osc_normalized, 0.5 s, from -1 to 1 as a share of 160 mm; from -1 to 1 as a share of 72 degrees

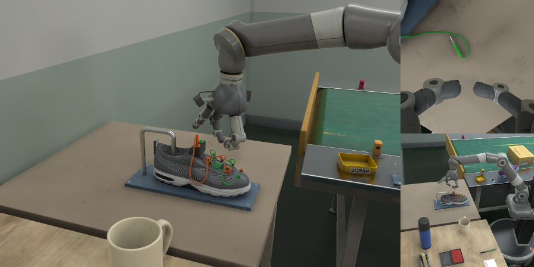R 713 -61 49, 7 -2 -100, 85 -53 7, 17, tips 0 -21 158, 30 123 159, 0 19 160, -30 125 157. Camera 279 761 452, 49 -79 -37, -85 -53 1

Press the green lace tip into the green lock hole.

[0.001, 0.131, 0.001, 0.022, 0.034, -0.649, 0.78, 0.000, 0.000, 0.000, 0.000, 0.000, 0.000, 0.000, 0.000, 0.000, 0.000, 0.000, 0.000]
